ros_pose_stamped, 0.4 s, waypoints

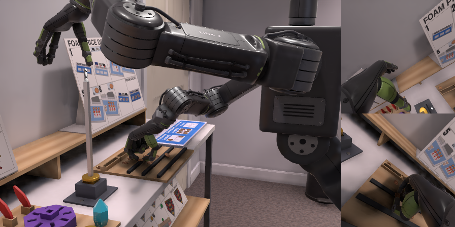R 447 14 11, 2 0 -100, 100 -3 2, 5, tips 18 32 106, 18 60 108, 6 43 71, -10 40 63, -21 40 57. L 563 192 324, 0 0 -100, -100 0 0, 96, tips 15 12 123, 21 -106 124, 4 -106 125, -13 -107 122, -28 -104 102. Base. Camera 45 958 395, 30 -93 -22, -95 -31 1
right_pose: {position: {x: 0.4473, y: 0.0139, z: 0.0107}, orientation: {x: 0.716, y: 0.698, z: 0.008, w: 0.009}}
right_gripper: {position: 0.0049}
right_thumb: {thumb_x: 0.0181, thumb_y: 0.0317, thumb_z: 0.1062}
right_index: {index_x: 0.0185, index_y: 0.0600, index_z: 0.1080}
right_middle: {middle_x: 0.0065, middle_y: 0.0432, middle_z: 0.0709}
right_ring: {ring_x: -0.0101, ring_y: 0.0398, ring_z: 0.0631}
right_little: {little_x: -0.0215, little_y: 0.0395, little_z: 0.0565}
left_pose: {position: {x: 0.5627, y: 0.1915, z: 0.3242}, orientation: {x: 0.708, y: -0.707, z: 0.000, w: 0.001}}
left_gripper: {position: 0.0960}
left_thumb: {thumb_x: 0.0150, thumb_y: 0.0120, thumb_z: 0.1231}
left_index: {index_x: 0.0211, index_y: -0.1056, index_z: 0.1242}
left_middle: {middle_x: 0.0040, middle_y: -0.1062, middle_z: 0.1253}
left_ring: {ring_x: -0.0126, ring_y: -0.1069, ring_z: 0.1215}
left_little: {little_x: -0.0282, little_y: -0.1044, little_z: 0.1022}
base: {forward: 0.0000, left: 0.0000, turn_left: 0.000}

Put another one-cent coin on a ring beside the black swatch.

right_pose: {position: {x: 0.4475, y: 0.0120, z: 0.0231}, orientation: {x: 0.713, y: 0.701, z: 0.007, w: 0.009}}
right_gripper: {position: 0.0000}
right_thumb: {thumb_x: 0.0182, thumb_y: 0.0339, thumb_z: 0.1047}
right_index: {index_x: 0.0192, index_y: 0.0554, index_z: 0.1058}
right_middle: {middle_x: 0.0065, middle_y: 0.0433, middle_z: 0.0660}
right_ring: {ring_x: -0.0101, ring_y: 0.0398, ring_z: 0.0595}
right_little: {little_x: -0.0207, little_y: 0.0405, little_z: 0.0534}
left_pose: {position: {x: 0.5627, y: 0.1914, z: 0.3242}, orientation: {x: 0.708, y: -0.707, z: -0.001, w: 0.001}}
base: {forward: -0.0001, left: 0.0002, turn_left: 0.000}
